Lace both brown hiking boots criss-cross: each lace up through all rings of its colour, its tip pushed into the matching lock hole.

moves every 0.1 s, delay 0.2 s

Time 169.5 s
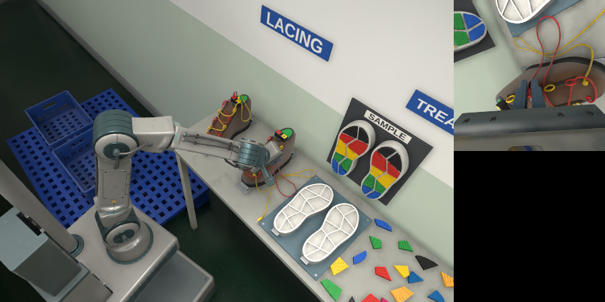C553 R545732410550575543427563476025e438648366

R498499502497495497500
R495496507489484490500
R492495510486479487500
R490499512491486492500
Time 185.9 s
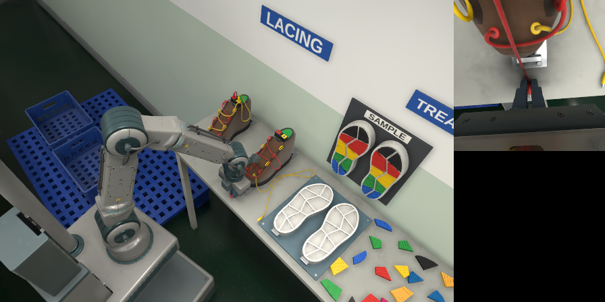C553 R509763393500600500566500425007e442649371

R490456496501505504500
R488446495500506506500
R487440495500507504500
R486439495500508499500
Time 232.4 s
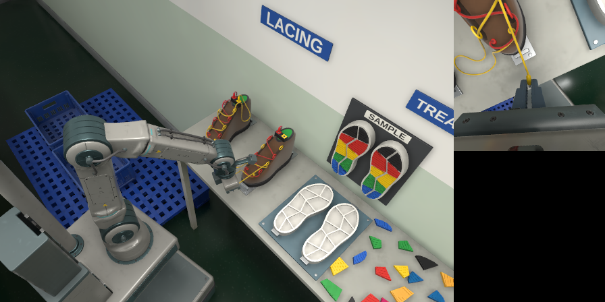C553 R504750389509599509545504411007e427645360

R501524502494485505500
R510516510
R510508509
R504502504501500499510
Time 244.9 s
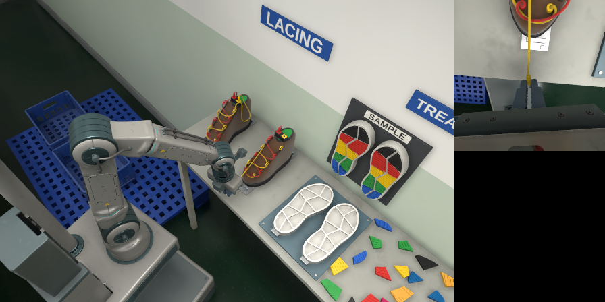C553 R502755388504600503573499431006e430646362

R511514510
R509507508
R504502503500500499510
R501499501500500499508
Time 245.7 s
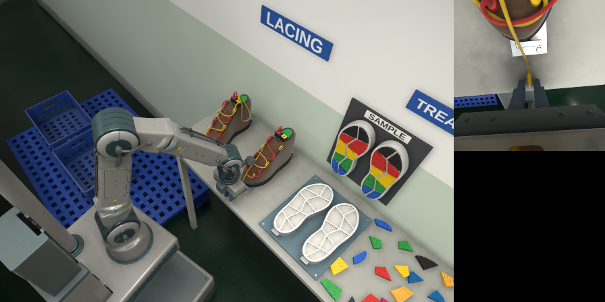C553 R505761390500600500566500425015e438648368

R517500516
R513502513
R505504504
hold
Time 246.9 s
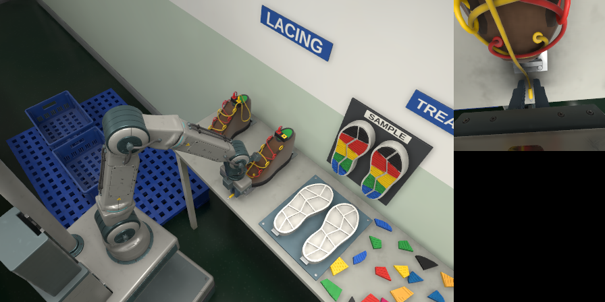C553 R510762395500600500566500425015e443649371

R500500499
R500499500500500500485
hold
R500500500
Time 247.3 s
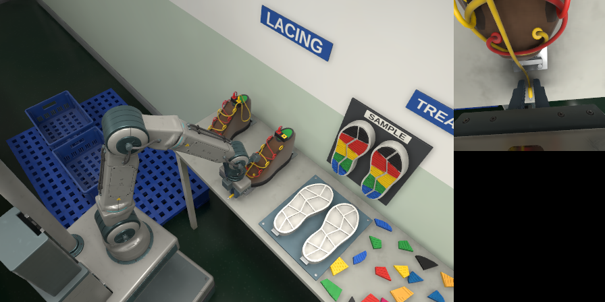C553 R509763394500600500566500425009e442649371

hold
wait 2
R507490495502503498500
R516478490505506495500
R525464485507509492500
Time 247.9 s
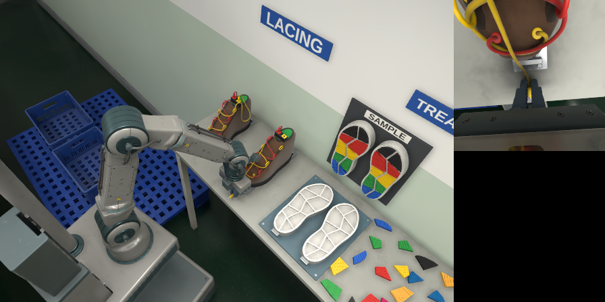C553 R509762394501600500565500424007e442649370

R530456482508512491500
R533451479509514490500
R535451479509515490500
R535451481510515491500
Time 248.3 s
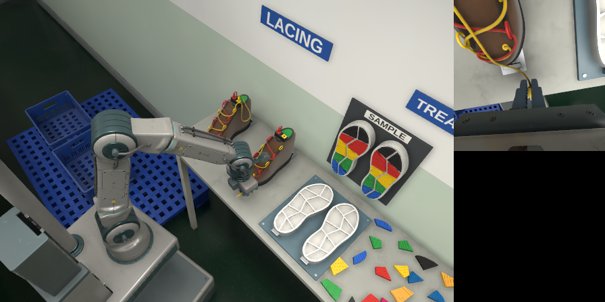C553 R521746387513599509553501415007e435647363

R537451484511514492500
R539452491512514492500
R542454501512514492500
R544458513513513492500
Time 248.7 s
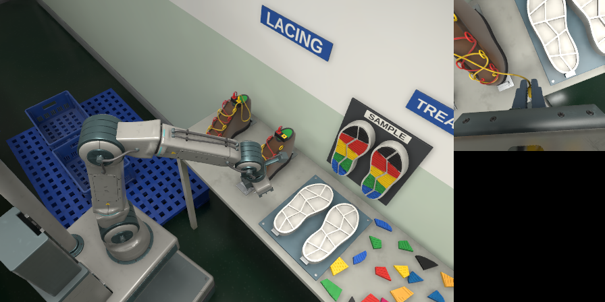C553 R536725379529594519534509406007e434646361

R544462523514512492500
R543467530514511492500
R540472533514511493500
R531483529514511496500
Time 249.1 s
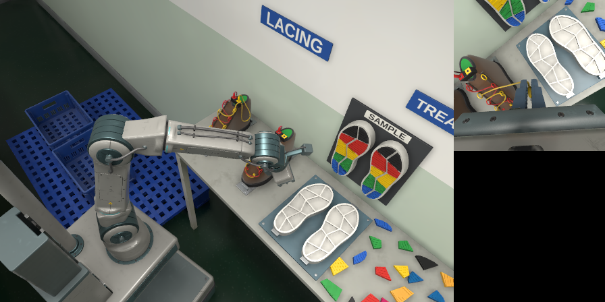C553 R555708385544585530518524405007e441648364

R521496522513513500500
R509508514515518505500
R500517508518524511500
R495520503520527514500
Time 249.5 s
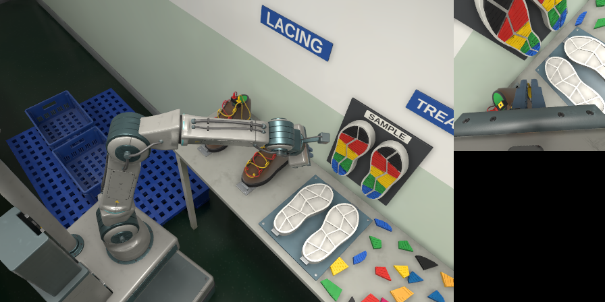C553 R567702396553577536501542409007e447650367

R494520502520527515500
R493520503520526515500
R493520504520525515500
R492519505520526515500
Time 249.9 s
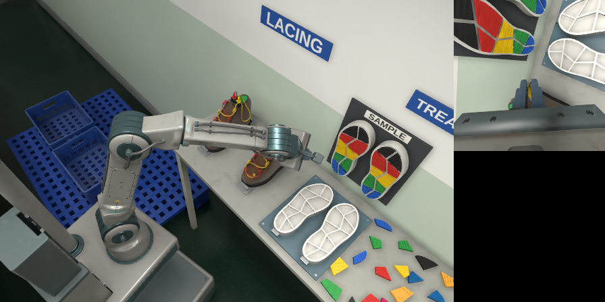C553 R565711398553576538459562433007e446650368

R490519507519524515500
R486520512513515510500
R484522515507505505500
R482519518
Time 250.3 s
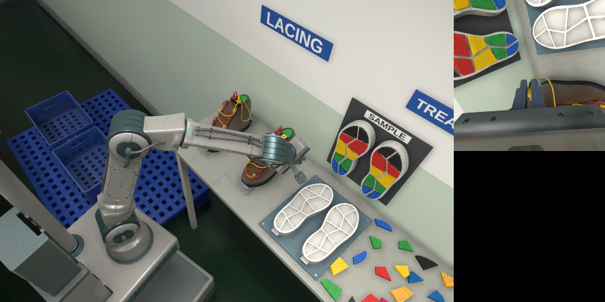C553 R561719400551575541428564472007e445650369

R484514517501499500500
R490507511
hold
R499500500
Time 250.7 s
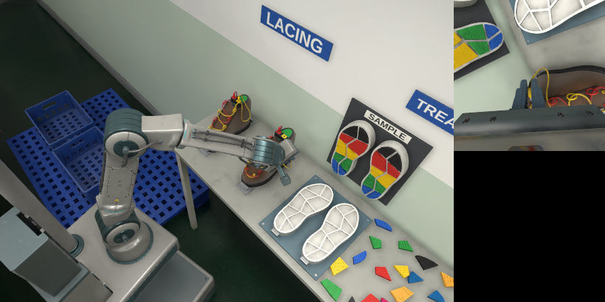C553 R554726408550575543427564476007e443649369

hold
R500500501
R499501503499499500500
R498501504
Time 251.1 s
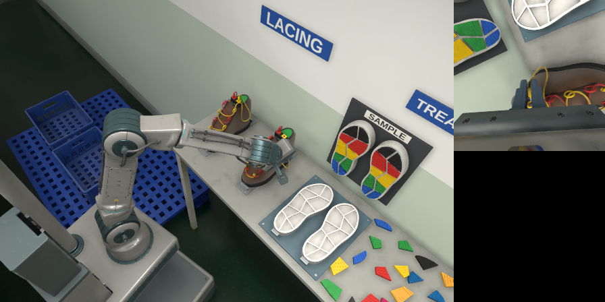C553 R554726408550575544427564475007e443649369

R497499505
R497498505
R497499505500499500500
R497499505
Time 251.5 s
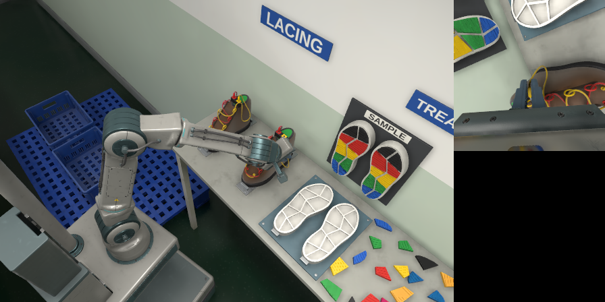C553 R553726410550575543427563474007e442649369

R498499505
R497499505
R497499505
R497499505
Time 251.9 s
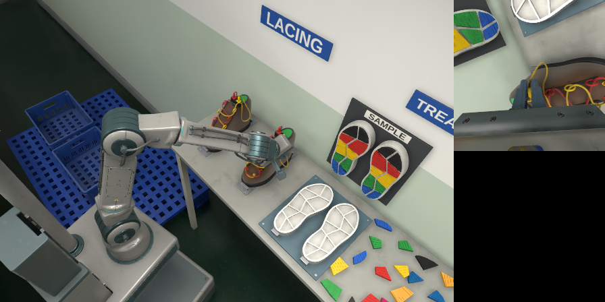C553 R552726412550575544427563474007e442649369

R497500505
R498500504
R499500502
hold
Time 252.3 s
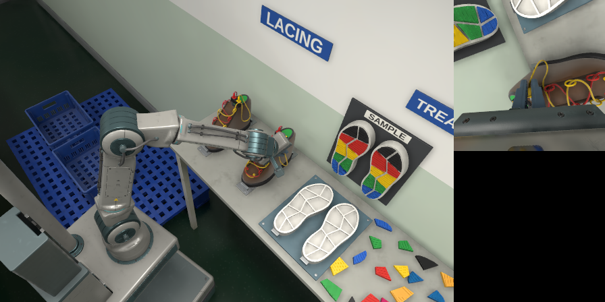C553 R551726414550575544427563474007e441649370

hold
R500500500500500500518
hold
hold
hold
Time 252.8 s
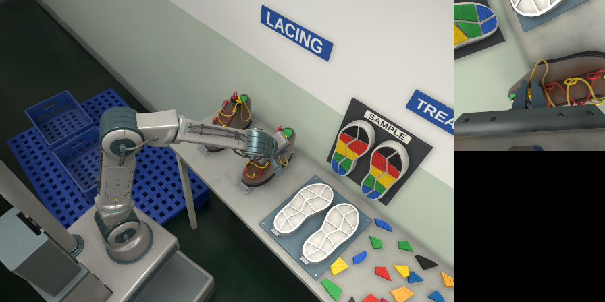C553 R551726414550575544427563474023e441649370

R498499502496495496500
R495496506489484490500
R492496511487480488500
R490499514493488493500
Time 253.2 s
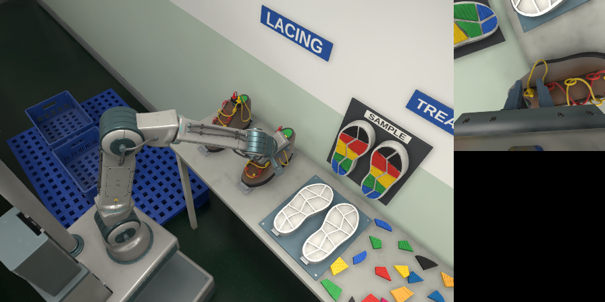C553 R550726415550575543432565467025e440648369

R491501510498496498500
R496502505
R499501501500500500475
hold
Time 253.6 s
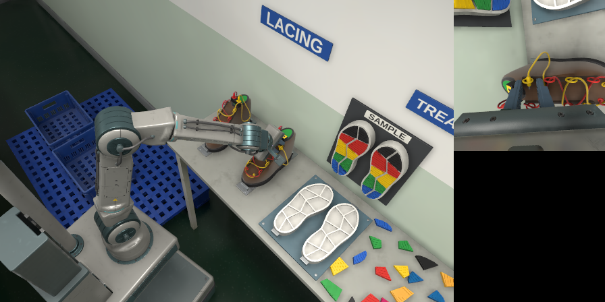C553 R547725419550575544444566450025e439648369

hold
hold
hold
hold
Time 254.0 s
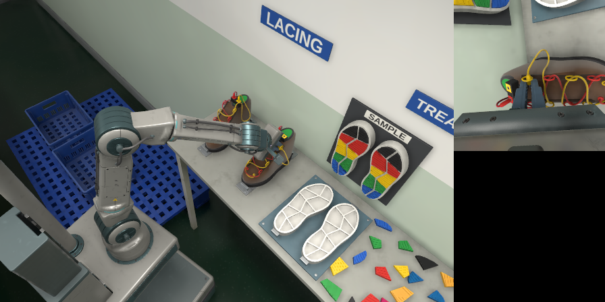C553 R547725420550575544444566451007e438648369

hold
R499500500
R494499505
R488496509499499500500
R483490502494494499500
R482485489488488499500
R477491479484481499500
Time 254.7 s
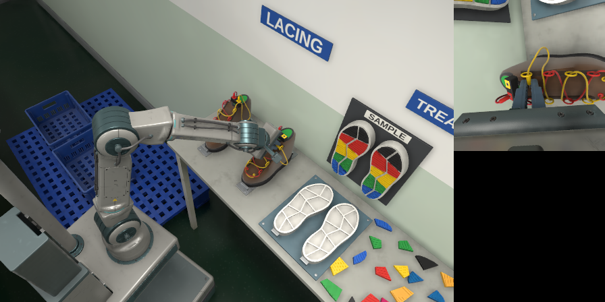C553 R543724422549575543445566449007e435647368

R472503475481476500500
R467519471479472501500
R464529469477469501500
R463534468477467502500
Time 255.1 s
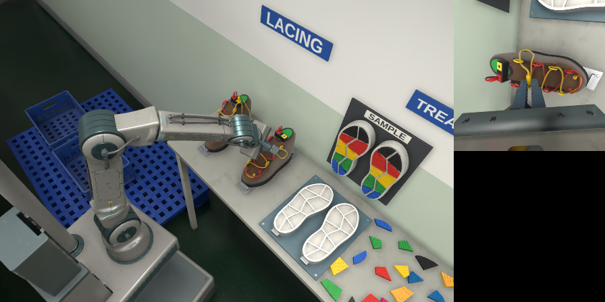C553 R533723413538585537465550421007e430646363

R462535468478466503500
R463535468480465504500
R463535469481464505500
R466538471483465507500
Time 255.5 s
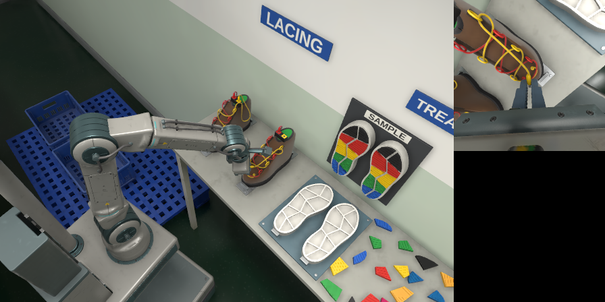C553 R516737400520596521509520402007e427645361

R471540475485466508500
R480536483489472507500
R491529492493481504500
R503521503496490502500
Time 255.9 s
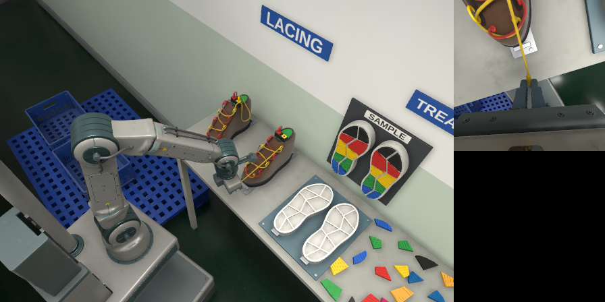C553 R503753388503600505556502417007e431646364

R511514510
R509507509
R503502503500500499510
R501499500501500499508
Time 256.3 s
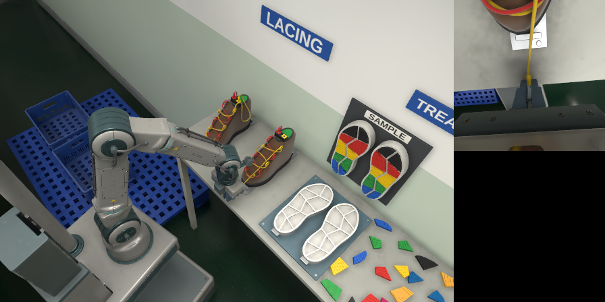C553 R504761390499600500566500425007e438648369

R502500501
R508500507
R513499512
R510502510
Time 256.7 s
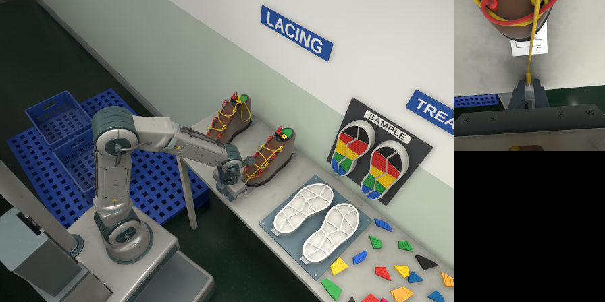C553 R505762390500600500566500425015e438648370

R504504504
hold
hold
hold
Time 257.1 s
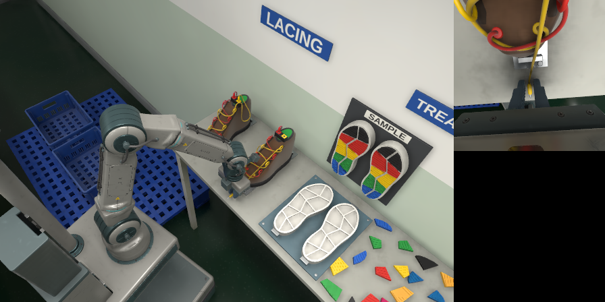C553 R508762394500600500566500425015e441649372

R500500499500500500485
hold
hold
hold
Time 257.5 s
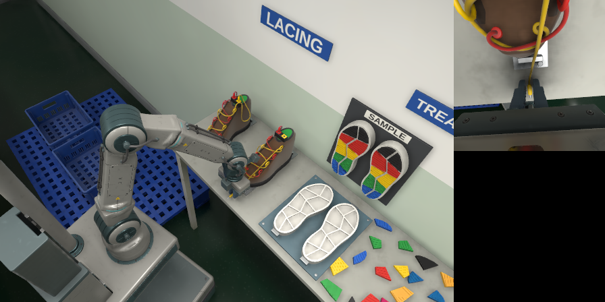C553 R509762393500600500566500425007e441649372

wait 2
R499487497502499500500
R498472493506497501500
R496456488509495503500
R496446486511495504500
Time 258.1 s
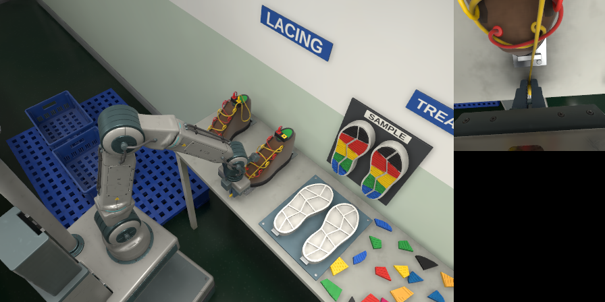C553 R508757392500600504567503426007e438648368

R495440485512496502500
R495438485512497499500
R495438485511498496500
R496439486510499495500
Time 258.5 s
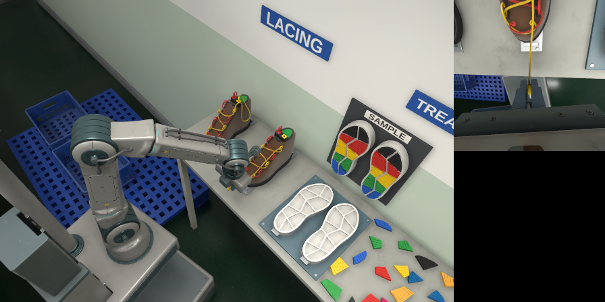C553 R506732386498598521572516432007e425645358

R498439488510499493500
R503439492511499492500
R510439498511499492500
R518441505511499492500
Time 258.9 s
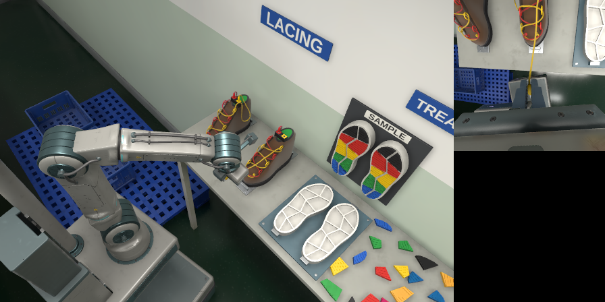C553 R506705381507593536575519436007e413645350

R527445513511499491500
R533450519511499491500
R538455525511499491500
R540458528511499491500
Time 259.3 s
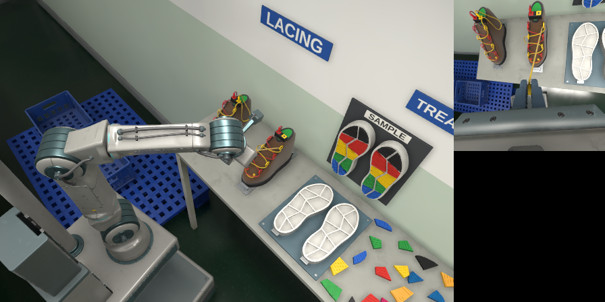C553 R516681385518585550578518440007e417645352

R542459529511499491500
R542460530511499490500
R543461530511499490500
R542460529511499490500
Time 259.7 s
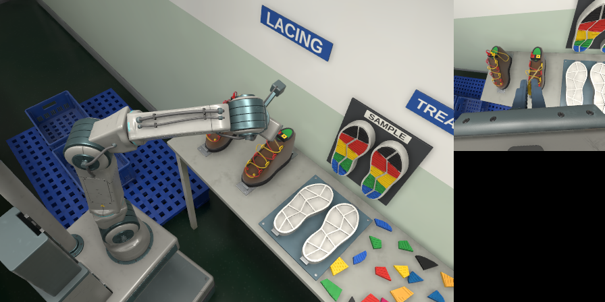C553 R533663396527573562582516445007e431646359

R543461529511499491500
R542466528511499491500
R539482521510499492500
R534501512508499493500
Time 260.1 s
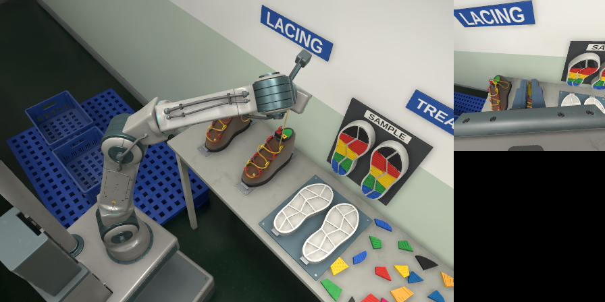C553 R550647408535559573585512449007e449651366

R530525502509499493500
R526545495510499492500
R522555490510499491500
R520559489510498491500
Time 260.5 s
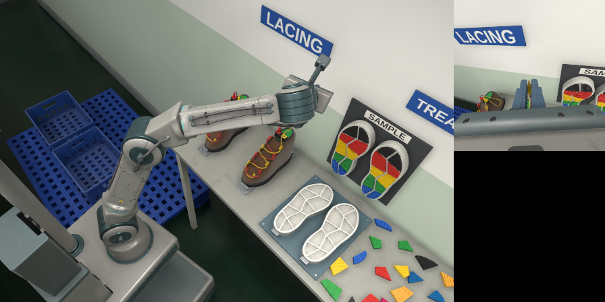C553 R563655409539545580587509452007e454653365

R518561490510498491500
R514562493510498491500
R505562499511498490500
R497560505511498490500e516508503
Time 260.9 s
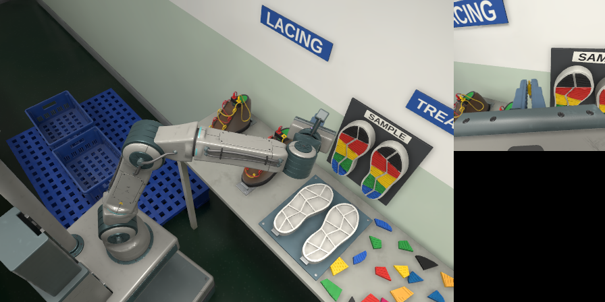C553 R570681405542526587589504455007e457654363

R489548512509499492500
R483534519507499495500
R478520523505500497500
R477512525504500498500
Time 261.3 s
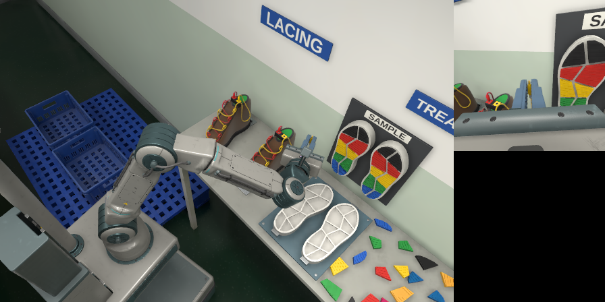C553 R566702409543509590590500457007e462656365

R476508527504500498500
R477508526504501498500
R479507524503501499500
R482505520502500499500
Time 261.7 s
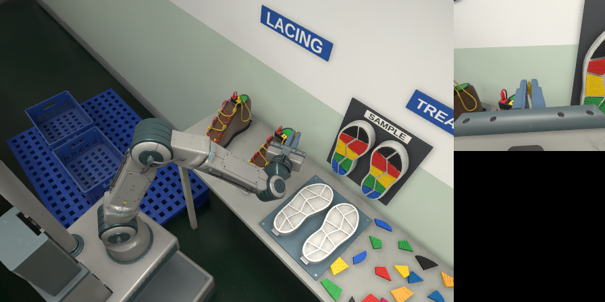C553 R557707420544502590590500456007e458654367

R489503512
hold
hold
hold
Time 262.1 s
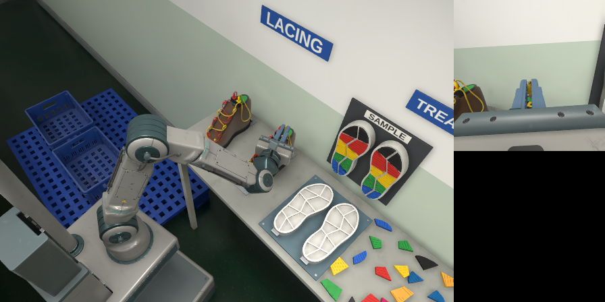C553 R552708426544500590590500456007e455654368

hold
hold
hold
R500502500
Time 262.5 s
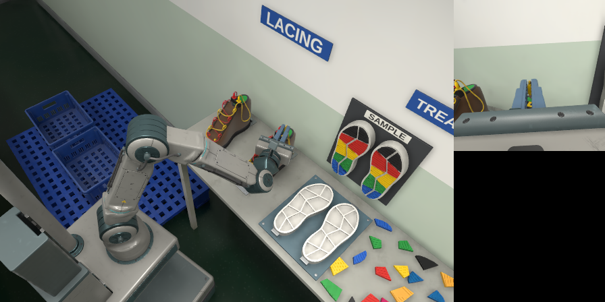C553 R552708426544500590590500456007e455654368

R500504500
R501506500
R501506500500501499500
R500506500
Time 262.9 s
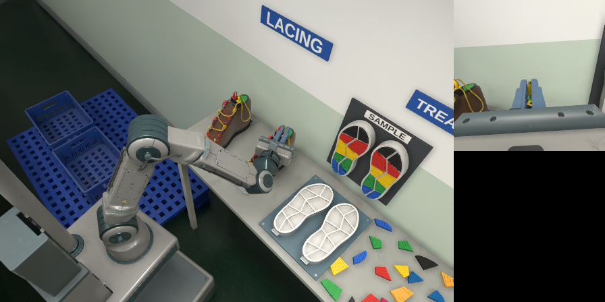C553 R552710426544500590590499456007e456654368

R499506500
R500506500
R501506500
R500506500
